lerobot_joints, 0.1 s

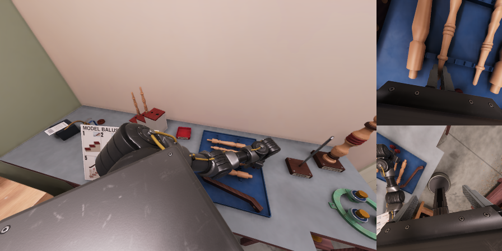R joints 139 14 -102 99 -84 47 173, 444 -108 565, 0 0 -100, 0 -100 0, 110. L joints 41 1 -12 51 -1 -103 145, 609 248 47, -18 18 -97, 70 72 0, 9. Torso joints 938. Base. Head 60 42. Camera 92 72 758, 37 64 -67, 87 -50 0
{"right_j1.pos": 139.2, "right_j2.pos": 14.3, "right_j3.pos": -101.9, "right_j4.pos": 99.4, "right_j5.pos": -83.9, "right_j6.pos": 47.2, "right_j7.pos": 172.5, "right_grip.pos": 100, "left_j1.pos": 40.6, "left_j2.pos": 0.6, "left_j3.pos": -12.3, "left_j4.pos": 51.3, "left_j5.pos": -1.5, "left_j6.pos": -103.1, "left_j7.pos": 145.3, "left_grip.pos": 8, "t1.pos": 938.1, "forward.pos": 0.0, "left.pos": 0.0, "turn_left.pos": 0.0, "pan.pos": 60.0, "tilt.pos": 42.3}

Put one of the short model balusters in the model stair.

{"right_j1.pos": 139.2, "right_j2.pos": 14.3, "right_j3.pos": -101.9, "right_j4.pos": 99.4, "right_j5.pos": -83.9, "right_j6.pos": 47.2, "right_j7.pos": 172.5, "right_grip.pos": 100, "left_j1.pos": 40.6, "left_j2.pos": 0.8, "left_j3.pos": -12.1, "left_j4.pos": 55.2, "left_j5.pos": -1.2, "left_j6.pos": -107.2, "left_j7.pos": 144.8, "left_grip.pos": 0, "t1.pos": 938.1, "forward.pos": 0.1, "left.pos": 0.0, "turn_left.pos": 0.0, "pan.pos": 60.0, "tilt.pos": 42.3}
